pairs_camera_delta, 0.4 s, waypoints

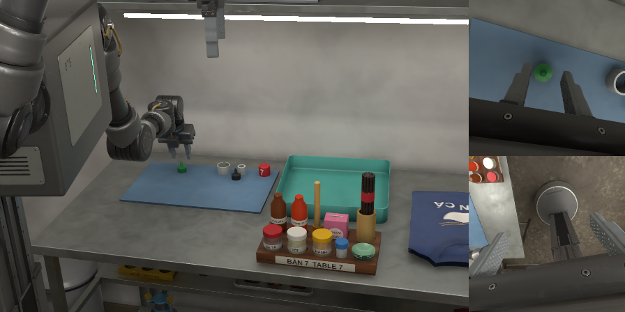R -33 -210 1274, 5 91 42, -8 42 -90, 110. L -170 -5 2240, 12 68 73, 98 5 -21, 40. Base. Camera 1004, -5 -90 -42

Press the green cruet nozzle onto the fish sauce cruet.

R: position x=+0 y=+0 z=+0 | L: position x=+0 y=+39 z=+17 rotation rx=-0.1 ry=+0.2 rz=-0.4 | base forward=+0 left=+0 turn_left=+0.0
